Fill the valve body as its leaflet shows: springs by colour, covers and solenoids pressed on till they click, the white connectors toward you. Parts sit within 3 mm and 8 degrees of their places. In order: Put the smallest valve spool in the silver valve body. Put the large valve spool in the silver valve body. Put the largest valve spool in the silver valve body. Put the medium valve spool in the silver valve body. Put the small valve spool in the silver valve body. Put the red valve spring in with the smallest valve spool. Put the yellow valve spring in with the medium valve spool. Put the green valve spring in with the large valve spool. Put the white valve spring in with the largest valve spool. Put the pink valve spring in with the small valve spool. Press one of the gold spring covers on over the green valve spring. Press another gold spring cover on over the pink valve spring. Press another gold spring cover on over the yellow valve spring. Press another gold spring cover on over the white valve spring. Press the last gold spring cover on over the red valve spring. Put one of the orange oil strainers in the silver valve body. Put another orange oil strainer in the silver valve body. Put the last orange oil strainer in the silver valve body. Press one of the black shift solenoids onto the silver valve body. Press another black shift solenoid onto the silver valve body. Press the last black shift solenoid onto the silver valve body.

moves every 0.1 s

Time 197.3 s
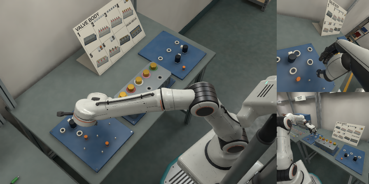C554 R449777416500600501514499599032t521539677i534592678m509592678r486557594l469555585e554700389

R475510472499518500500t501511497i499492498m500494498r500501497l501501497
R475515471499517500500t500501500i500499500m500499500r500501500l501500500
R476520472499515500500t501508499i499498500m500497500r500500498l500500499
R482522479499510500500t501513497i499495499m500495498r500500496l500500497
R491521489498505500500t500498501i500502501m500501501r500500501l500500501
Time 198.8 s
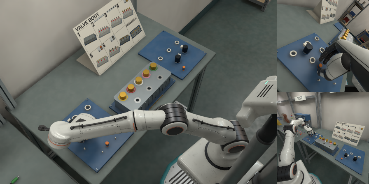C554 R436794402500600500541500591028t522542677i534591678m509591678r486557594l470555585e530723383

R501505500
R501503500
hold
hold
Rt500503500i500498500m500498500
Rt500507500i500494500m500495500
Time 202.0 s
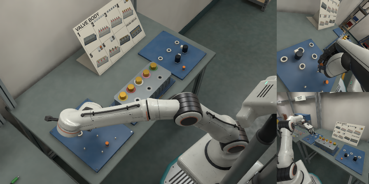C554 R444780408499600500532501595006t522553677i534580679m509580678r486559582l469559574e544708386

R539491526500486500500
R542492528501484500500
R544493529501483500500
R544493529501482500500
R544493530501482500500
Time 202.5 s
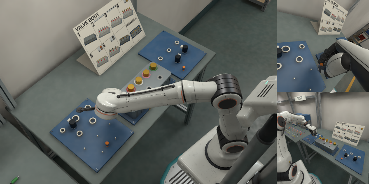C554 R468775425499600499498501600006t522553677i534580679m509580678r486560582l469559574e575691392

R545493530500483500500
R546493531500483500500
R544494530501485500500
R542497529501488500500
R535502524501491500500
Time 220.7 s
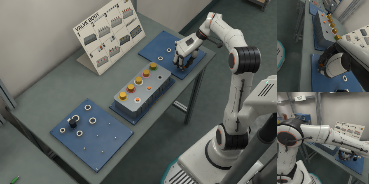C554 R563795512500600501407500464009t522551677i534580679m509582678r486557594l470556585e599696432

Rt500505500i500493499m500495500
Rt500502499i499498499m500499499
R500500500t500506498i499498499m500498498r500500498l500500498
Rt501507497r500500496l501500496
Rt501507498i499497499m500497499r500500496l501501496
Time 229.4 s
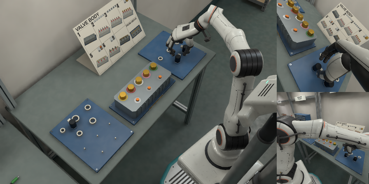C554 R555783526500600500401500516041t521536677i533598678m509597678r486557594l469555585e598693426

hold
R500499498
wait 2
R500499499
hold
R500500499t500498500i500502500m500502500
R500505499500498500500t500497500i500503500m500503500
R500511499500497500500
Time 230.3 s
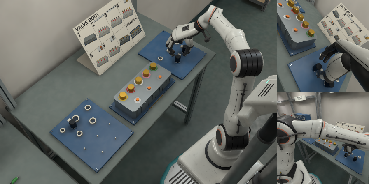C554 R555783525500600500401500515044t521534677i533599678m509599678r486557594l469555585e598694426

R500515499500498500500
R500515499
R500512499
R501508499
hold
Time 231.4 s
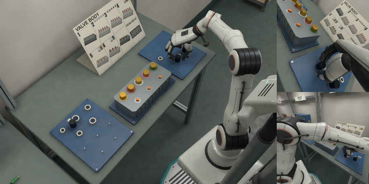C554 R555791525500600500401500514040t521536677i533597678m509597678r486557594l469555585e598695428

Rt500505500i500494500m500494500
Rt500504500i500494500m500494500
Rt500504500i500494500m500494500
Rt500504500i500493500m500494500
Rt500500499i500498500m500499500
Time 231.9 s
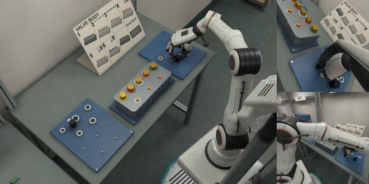C554 R554791525500600500401500514026t521542677i533588679m509589679r486557594l469555585e598695428

Rt501511497i499494498m499495497r500500498l501500498
Rt502524493i498490496m499490495r500500496l501501496
Rt503532489i498486494m499486493r500500496
Rt503530490i498486495r500500496l501501496
R500497500i498485495m499485494r500500496l501501497
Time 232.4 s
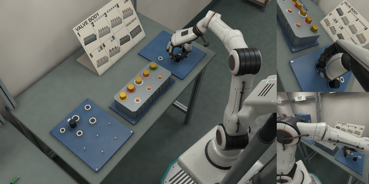C554 R555791525500600500401500514022t522544676i534587678m509588677r486557589l470556580e598695428

R500491500r500501496l501501497
R500484499t502529490r500501496l500501497
R500479498
R501479499r500501496l500501497
R501486500
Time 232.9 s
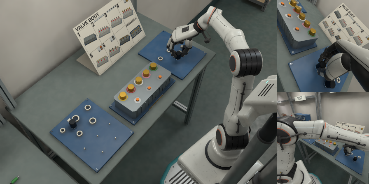C554 R555784525500600501401500514021t521544676i534586678m508588678r486558583l470558575e598694426

R500494499r499501497l500501497
hold
Rr499502498
R500497499
R499486497500505500500
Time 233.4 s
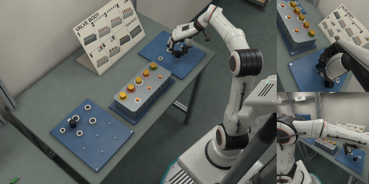C554 R555782525500600500401500514021t521544676i534586678m508588678r486560580l469559573e598694426

R497474494500510500500
R492469487501514500500
R488474482501517500500
R486480479500519500500
R485485478500519500500
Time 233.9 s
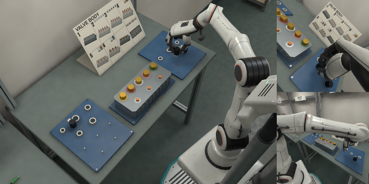C554 R550770518500600500409500540021t521544676i534586678m508588678r485560580l469559572e599689409

R485490478501518500500
R485492478501518500500
R485495478500518500500
R485496479500519500500
R486497480501519500500
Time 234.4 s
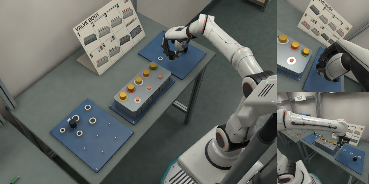C554 R541767507500600500429500570021t521544676i534586678m508588678r485560580l469559572e602687391

R486497480500518500500
R486498479500518500500
R486498480500518500500
R486498480500519500500
R486497481500519500500
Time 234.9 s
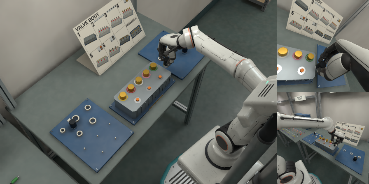C554 R534766496500600501457499590021t521544676i534586678m508588678r485560580l469559572e608688382

R486498480500519500500
R486498481499518500500
R485499480499518500500
R485498480499518499500
R485498479499519499500
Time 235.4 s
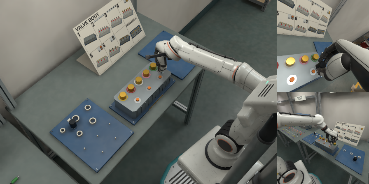C554 R526765485499600501491499600021t521544676i534586678m508588678r485560580l469559572e611688384

R484499478499519500500
R483500476499519500500
R482501475498519499500
R480502473498518499500
R480504472498517499500
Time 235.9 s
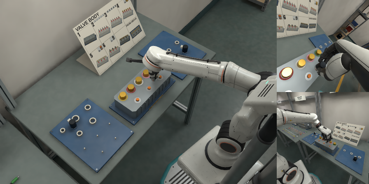C554 R516765472499600502527498596021t521544676i534586678m508588678r485560580l469559572e604687391

R485509477498512500500
R490513484497506500500
R496509492
R499503497498501500500
hold
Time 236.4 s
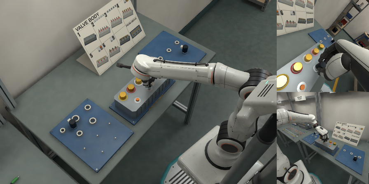C554 R511769464499600501539499592021t521544676i534586678m508588678r485560580l469559572e598687394

hold
hold
hold
R502499501
hold
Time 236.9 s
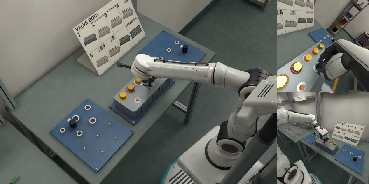C554 R511769465499600500539500592021t521544676i534586678m508588678r485560580l469559572e598687394

hold
Rt502530490i497485495m501485494r500501499
hold
hold
R501500500500498499500
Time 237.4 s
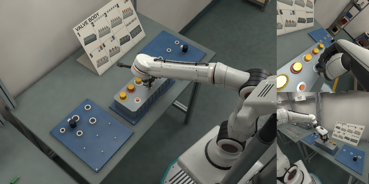C554 R511769465499600500539500592022t521544676i534586678m510588678r486561579l469559572e598687394

R501502500501497498500
R501505500
R501506500500499500500
R501505500
R501504500
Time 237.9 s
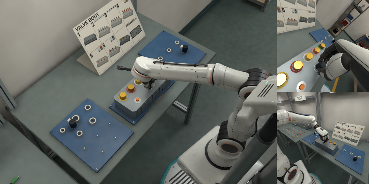C554 R511772465501600501536499593022t521544676i534586678m510588678r486561579l469559572e597687394

R501504500
R501504500
hold
hold
R501499500
R501496500
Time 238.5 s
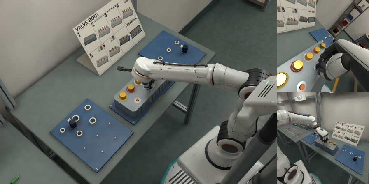C554 R511773465501600501536499593022t521544676i534586678m510588678r486561579l469559572e597687394

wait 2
Rt502523493i497488496m499489495
Rt501508498i499496499m500496499
Rt500499500i500501500m500501500
Rt500499500i500501500
Rt500499500i500502500m500502500
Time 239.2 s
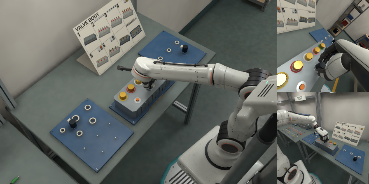C554 R511772465501600501536499593026t521542677i534588678m509590679r486561579l469559572e598687394

R501499500t500499500i500502500m500502500
Rt500495500i500507500m500505500r500499502l500499502
Rt500489500i500511500m500510500r500496504
Rt500492500m500508499r500498508l501497507
Rr500499506l501499504
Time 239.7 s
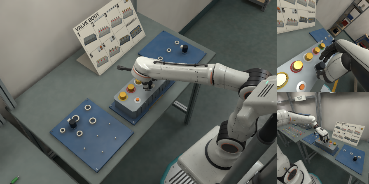C554 R511772465501600501536499593046t521532677i534600678m509600678r486558586l469556577e598687394

Rr500500504l502497505
Rr500500503l501498504
R501498500r500500503
R501489500r500500503l500500502
R502480503r500500503l500501502
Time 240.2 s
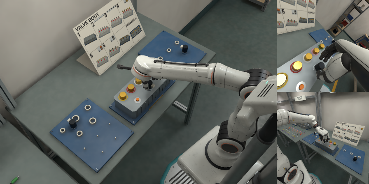C554 R511769465501600501536499593047t521532677i534600678m509601678r486557591l470555582e598687393

R510476513500501500500r500500503
R519479525500503500500l501501502
R526488535500504500500
R529498540500505500500
R530503543500506500500
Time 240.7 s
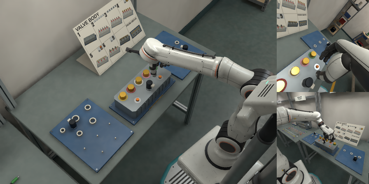C554 R523763481500600500542500591047t521532677i534600678m509601678r486557593l470556585e600687393

R531506543501506500500
R531507543501506500500
R530508541501507500500
R531508543502507499500
R531507543502507499500
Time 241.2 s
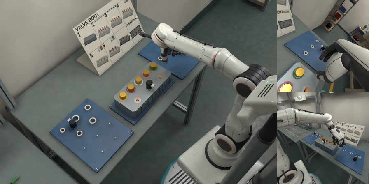C554 R539767505500600499552500585047t521532677i534600678m509601678r486557593l470556585e595687398

R530507542502507500500
R530508542502507500500
R530508541502506500500
R531507542502506499500
R530509542501506499500
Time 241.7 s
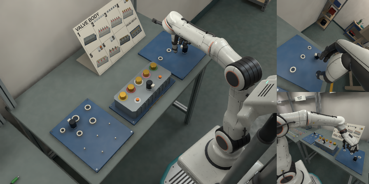C554 R554770526500600500561500579047t521532677i534600678m509601678r486557593l470556585e591689410

R529511541501506500500
R527515537502505500500
R523518532502504500500
R514520520
R507519510
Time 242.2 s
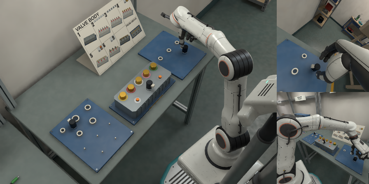C554 R566780545499600499567501574047t521532677i534600678m509601678r486557593l470556585e588694424

R503512502
hold
R500499499
hold
hold
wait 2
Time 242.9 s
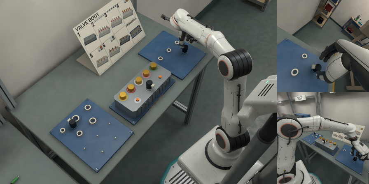C554 R567782545500600500567500574047t521532677i534600678m509601678r486557593l470556585e588694424

R500499498
hold
hold
hold
R500505499500498500500
R500512499500497500500
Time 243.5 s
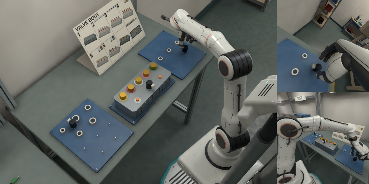C554 R566783545500600500566500575047t521532677i534600678m509601678r486557593l470556585e588694424

R500516499500498500500
R500515499
R500512499
R501508499
R501503499
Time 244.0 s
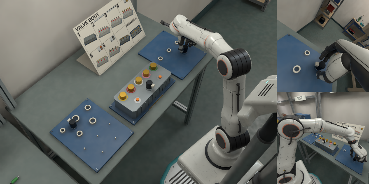C554 R566791545500600500565500576047t521532677i534600678m509601678r486557593l470556585e587695426

hold
hold
hold
Rt500503500i500496500m499498500
Rt500505500i500494500m499495500
Rt500505500i500494500
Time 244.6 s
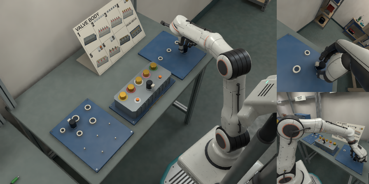C554 R566791545500600500565500576040t521536677i534595678m509597678r486557593l470556585e587695426

Rt500505500i500494500m500495500
Rt500504500i500494500m500496500
Rt500504500i500494500m500495500
Rt500504500i500494500m500495500
Rt500504500i500499500m500495500
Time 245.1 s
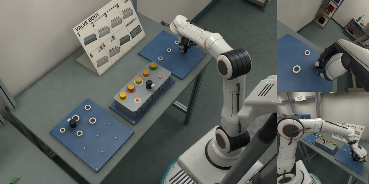C554 R566791545500600500565500576027t521541677i534588679m509591678r486557593l470556585e587695426

R500500499t500499500m500495500
Rt500502500i499496499m501500500
Rt501513497i498490498m500496498r500500498l500500498
Rt502523493i498487496m500492496r500500496l500500496
Rt502523493m499491496r500500496l501500496
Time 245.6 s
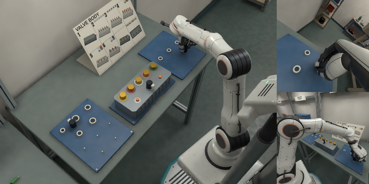C554 R566791545500600500565500576023t521543676i534586678m509588677r486557590l470556582e587695426

Rt503523493i498487496m499490496r500500496l501501496
R501498499r500500496l501501496
R501492499t503523493i497486496r500501496
R501484499t503524492m500490496r500501496l500501497
R500478499t503526492i497485495m500489496r500501496l500501497
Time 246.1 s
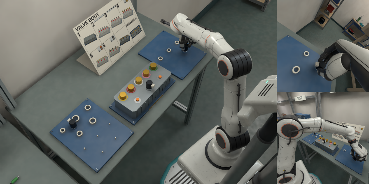C554 R566787545500600500565500576022t521544676i534587679m508588677r486558584l470557576e587694425

R500478499t503527491i497484494r499501496l500501497
R500486500t504530490i497482494m500487495r499501497l500501497
Rt504531489r499502498
R501499499r500502498l500501499
Rl500501499
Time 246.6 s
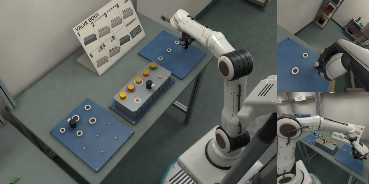C554 R566782545500600500565500576022t521544676i535586679m509588678r486560580l469559573e588694424

hold
hold
R496492493500493500500
R492486486501487500500
R490485482501484500500
R489490482500483500500
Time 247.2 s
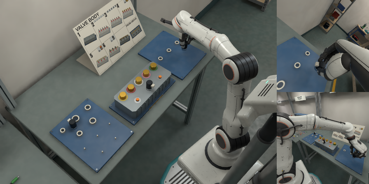C554 R563778540500600501552499586022t521544676i535586679m509588678r486560580l469560572e591691416

R490493484500482500500
R491494484500481500500
R492494485500481501500
R492494485500482501500
R492495486500482501500
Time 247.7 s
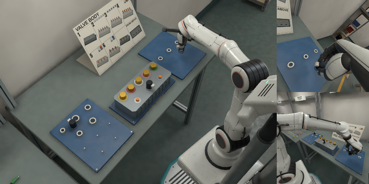C554 R558776532501600501519499598022t521544676i535586679m509588678r486560580l469560572e596688405

R492495486500482501500
R493495487500482501500
R494496487500481501500
R493496488500481501500
R493496488500482501500t505530490i496481493r499501499
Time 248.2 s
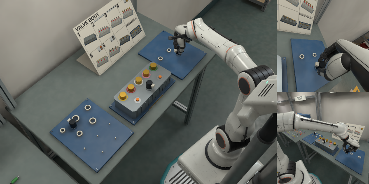C554 R554774525501600502483498599022t521544676i535586679m509588678r486560580l469560572e599687398

R493495488500482501500
R493496487499482501500
R493496488499481501500
R494496488499481501500
R493497488499482501500
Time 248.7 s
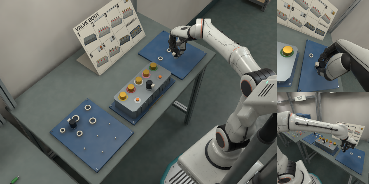C554 R550772518501600502450499586022t521544676i535586679m509587678r485561579l469560572e601687395

R493497488499482502500
R493496489499481502500
R493496489499481501500
R493497489499482501500
R493497488499482501500
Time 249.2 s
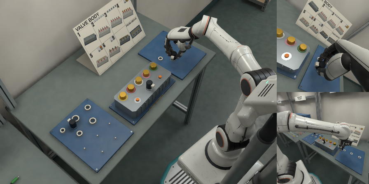C554 R546771512500600502423498564022t521544676i535586679m509587678r485561579l469560572e600687396

R493496488499481501500
R493496488499481501500
R493497488499481501500
R493496488499481501500
R493496488498482501500
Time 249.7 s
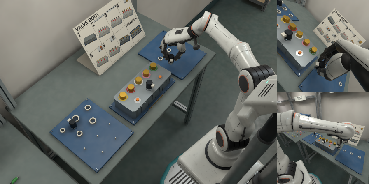C554 R541770505499600502405498532022t521544676i535586679m509587678r485561579l469560572e599687400

R493496488498482500500
R492496487498481500500
R492496487499481501500
R492497486498481501500
R492496486498482500500
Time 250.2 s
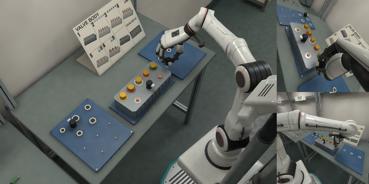C554 R537768498498600501400498497022t521544676i535586679m509587678r485561579l469560572e598688406

R491496486498482500500
R491496485499481500500
R490497484499481500500
R490497483498482500500
R489497482498481500500
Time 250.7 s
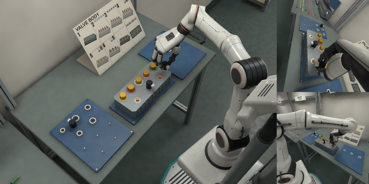C554 R532767490498600501407498463022t521544676i535586679m509587678r485561579l469560572e595689410

R488499482498482500500
R489504483498487500500
R492508486498493500500
R496506492
hold
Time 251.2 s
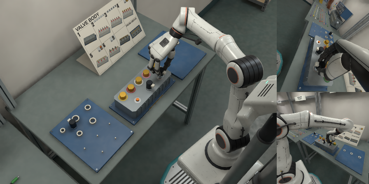C554 R527769483498600499417498445022t521544676i535586679m509587678r485561579l469560572e593690412

R501499499
hold
hold
R500500500499499500500t506530490
R500502501499498499500
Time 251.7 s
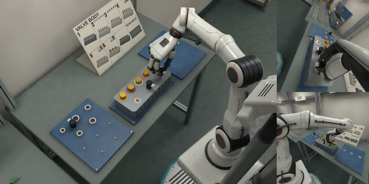C554 R527769482498600498417497445022t521544676i535586679m509587677r485561579l469560572e592690413

R500505501
R500505499
R501505499
R501504499
R501504499
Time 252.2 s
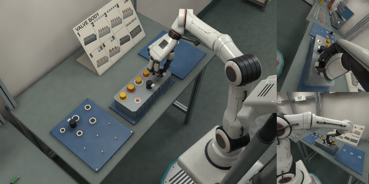C554 R527773483499600497417498444022t522544676i535586679m509587677r485561579l469560572e592690415

R501504499
hold
R501503499
R501500499
R501497499
R501496499
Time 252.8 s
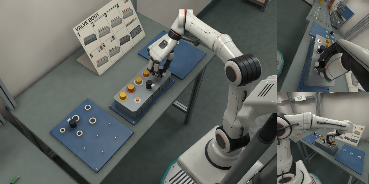C554 R527773483499600497417498444022t522544676i535586679m509587677r485561579l469560572e592690415

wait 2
R501497498t502516496i498490497m500494498
Rt500501500i500499500m500499500
Rt500499500i500501500m500501500
Rt500499500i500502500m500502500
Rt501499499i500502499m500502499
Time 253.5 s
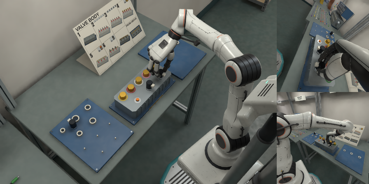C554 R527773483499600497417498444026t521541677i535588679m509589678r485561579l469560572e592690414

Rt501499499i500503499m500502499
Rt500493500i499510500m500509500r500498505l501498504
Rt500490500i499512500m500511500l500498504
Rt500493500i499508500m500507500r500498510l501497508
Rt500498500l500499505
